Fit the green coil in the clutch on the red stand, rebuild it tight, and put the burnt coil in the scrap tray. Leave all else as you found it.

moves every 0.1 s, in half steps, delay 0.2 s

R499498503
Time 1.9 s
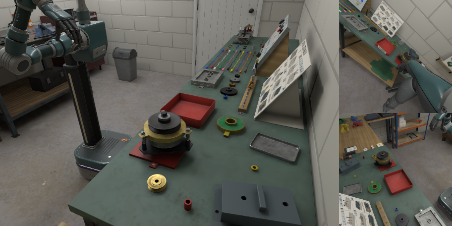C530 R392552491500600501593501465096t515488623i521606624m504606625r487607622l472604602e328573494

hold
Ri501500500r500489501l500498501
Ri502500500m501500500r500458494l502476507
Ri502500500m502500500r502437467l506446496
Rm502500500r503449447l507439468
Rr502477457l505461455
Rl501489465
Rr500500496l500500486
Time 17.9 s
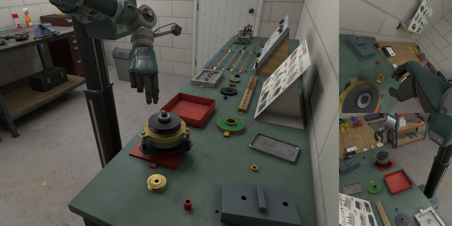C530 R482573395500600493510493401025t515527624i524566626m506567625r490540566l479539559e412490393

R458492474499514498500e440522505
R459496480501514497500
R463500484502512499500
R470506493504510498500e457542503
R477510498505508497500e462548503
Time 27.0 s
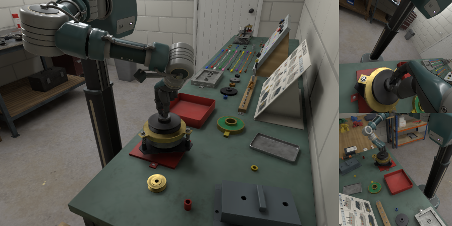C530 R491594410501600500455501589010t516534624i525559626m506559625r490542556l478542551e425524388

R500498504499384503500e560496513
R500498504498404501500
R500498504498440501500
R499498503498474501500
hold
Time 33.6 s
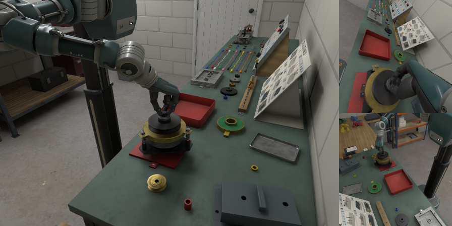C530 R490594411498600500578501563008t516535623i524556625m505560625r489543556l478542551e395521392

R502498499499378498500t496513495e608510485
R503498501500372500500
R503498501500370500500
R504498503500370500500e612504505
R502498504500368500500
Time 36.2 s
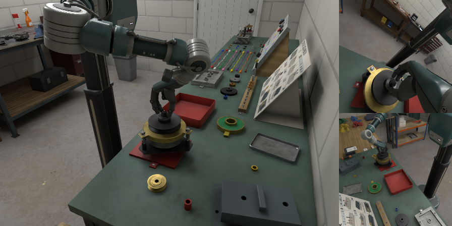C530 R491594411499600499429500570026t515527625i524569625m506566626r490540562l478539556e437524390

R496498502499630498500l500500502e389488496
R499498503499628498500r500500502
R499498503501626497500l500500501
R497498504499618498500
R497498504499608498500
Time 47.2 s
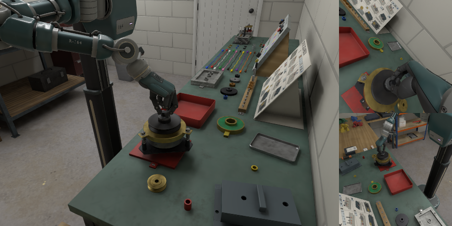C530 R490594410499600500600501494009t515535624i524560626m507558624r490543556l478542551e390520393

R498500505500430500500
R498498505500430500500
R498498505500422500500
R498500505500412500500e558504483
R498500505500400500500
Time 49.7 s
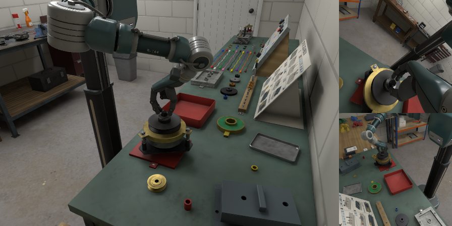C530 R491593411500600500418500557025t515527624i524567626m506567625r490540562l478539556e439523390

R497498504500628500500r500500502l500500502
R499498503499628498500r500500502
R498498501499630498500r500500502
R497498504499626498500
R497498504499616498500
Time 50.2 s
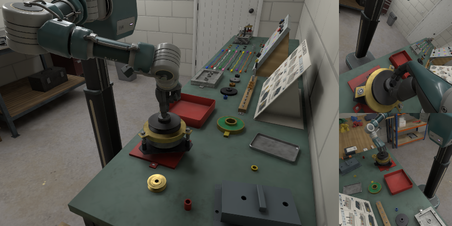C530 R491594410499600499514501599025t515527624i524567626m506567626r490540565l478539560e417523388

R498498505499606498500
R500498504499592498500
R500498504499580498500
R500500504500572500500
R498500505502570499500
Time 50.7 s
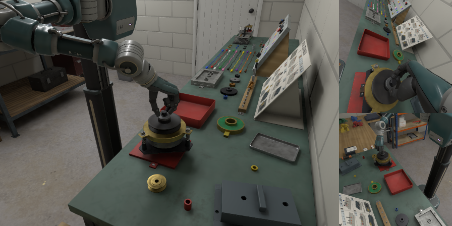C530 R490593410499600499587501549025t515527624i524567626m506567626r490540566l478539560e394521392

R498498505500570500500
R498498505499572498500
R500498504499572498500
R502500504500576500500
R501498502500586500500e543504483
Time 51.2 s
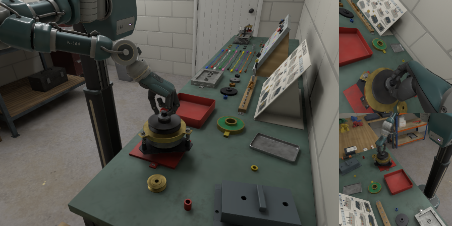C530 R490594411499600500599501490025t515527624i524567626m506567626r490540566l478539560e389521394

R501498502500596500500t500501500i500498500m500498500
R501498502497608499500t500505500i500494500m500495500
R502502504498618501500t500505500i500494500m500495500e623518478
R503500505498626501500t500505500i500494500m500494500
R502498504499628503500t500505500i500499500m500494500
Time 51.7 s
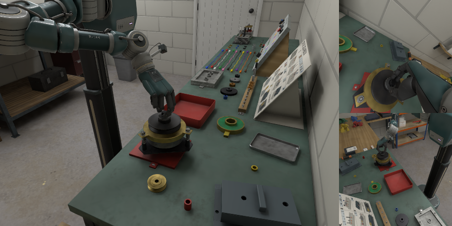C530 R490593411500600500562500421019t515529624i524563626m506564626r490540566l478539560e402523390

R498498505499616503500t500502500m500494500
R497498504499598503500i500497499m500499499e580520510
R497500504501564502500t502509497i499493498m500495497r500500499l500500499
R498500505501530502500t503515495i498491497m500493496r500500497l501500497
R498500505501508502500t503517494i498491497m500491496
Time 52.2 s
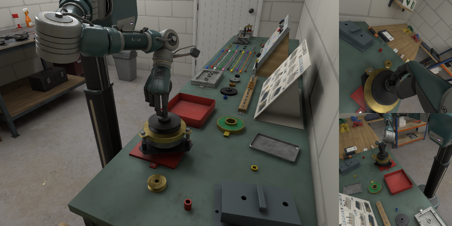C530 R491593411500600499471500404013t514532625i524560626m506560626r490540566l478539560e431529389

Rt502511497i499494498m500493497r500500497l501501497
Rr500500497l501500497
R497498504500490500500l500500498
R497498504500462500500t501513496i498493498m499492496r500500497l500500498
R499498503500430500500t501515495i498492498m499491496l500500498
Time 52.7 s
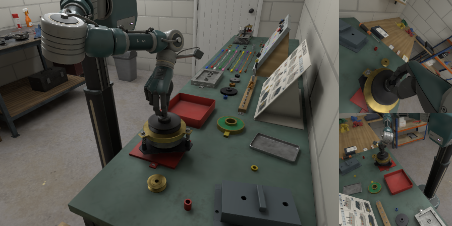C530 R491593411500600500465500406011t515534624i524558625m506560626r490540561l479539555e434529390

R499498503500400500500t500513496i498493498m500492497r500501497l500501498e412474489
R497498504502382499500t500515495i499492497m500492496l500501498
R497498504502372499500t501516495m500491496
R497498504499374498500r499501499l500501499
R497498504499386498500i498492497l500501499
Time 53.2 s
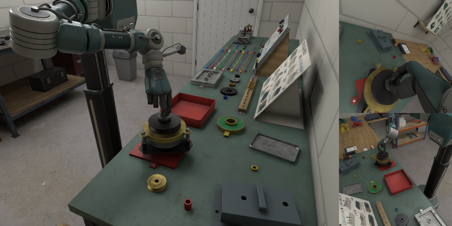C530 R491593411499600501537501407010t516534624i524558626m506560626r490541557l479540552e419525388

R497498504499396498500t500515494r500501499
R499500503502406499500
R499498503502418499500
R497498504502426499500t500515495r499502499
R497498504502428499500
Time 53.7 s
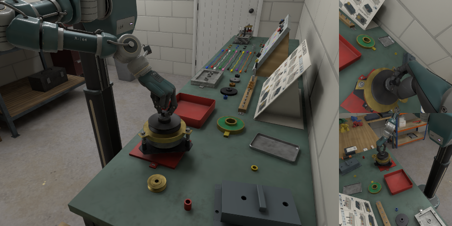C530 R490594410498600500596501473010t515534624i524558625m506560626r490542556l478541551e393521392

R496498502502430499500
R498498501502430499500
R499498503500430500500
R499498503500428500500
R499498503502418499500e546502484
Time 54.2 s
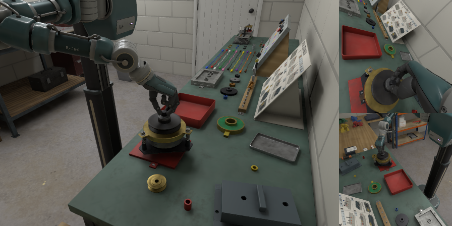C530 R490594410499600500594501533010t515534624i524558625m506560626r489543556l478542551e390520393

R499498503502410499500
R499498503500398500500
R500498504500386500500t501512496i498493498e600508482
R500498504500376500500t500510497i499495498m500492496
R500498504500372500500
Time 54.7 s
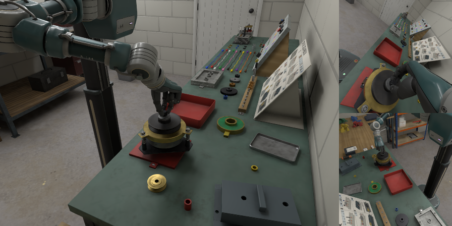C530 R490593410499600500545500589010t514534624i524558625m506560626r489543556l478542551e403522390

R500498504500370500500t501513496i499494498m500492496e612502501
R500498504498370501500t501516495i498493498m499491496
R500498504497370499500
R498498505497372499500e580498514
R498498505500380500500t500508498i499496499m500496499
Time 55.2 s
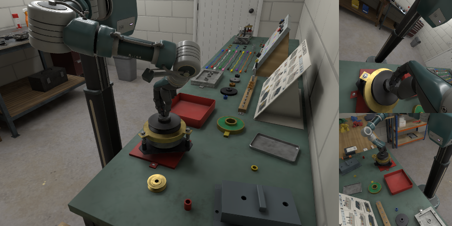C530 R491593411499600500441499581010t515533624i524558625m506559625r489543556l478542551e430522388

R500498504498398501500t499500500i501500500m501500500
R500498504498430501500t499499500i500501500m501502500
R500500504499466498500t499499500i500502500m500502500
R499500503499490498500t499498499i500502499m500503499
Rt499498500i500502500m500503500
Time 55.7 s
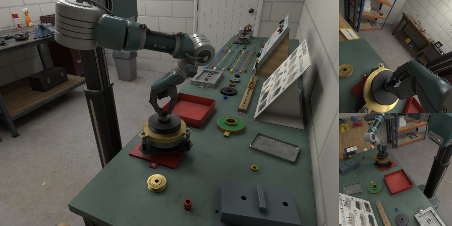C530 R491593411499600500401499510014t516531625i524560626m506560625r489543556l478542551e443522391

R499500503498518501500t500495500i500507500m500505500r500498504l500499502e497496499
R499500503500546500500t500496500i500506500m500504500l501498505
R498498501500578500500t500498500m500503500r500498507l500499504
R498500501499606498500r500500504e454504489
R498498501500622500500r500500504l500500502
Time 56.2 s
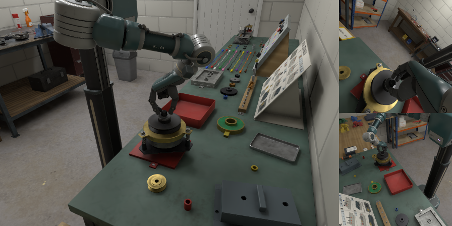C530 R491593411499600500404499528025t515526624i524566625m506566625r490541559l478540554e443522391

R498498501500628500500
R496498502500628500500r500500502l501500502
R496498502499628498500r500500502l501500502e395494494
R496498502499628498500
R499498503499630498500r500499501
